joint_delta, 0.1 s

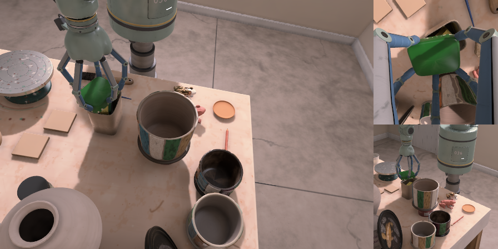R joints 43 20 4 16 -1 18 -99, 416 -397 180, 6 2 -100, 65 75 5, 79, tips 0 -60 191, 63 -21 192, 29 40 191, -16 22 191, -49 -16 191. Torso joints 280. Camera 852 -551 691, -37 45 -81, 62 77 15

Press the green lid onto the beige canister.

R491496508517489485360485t500531495i456515493m476466489r525467481l540513489
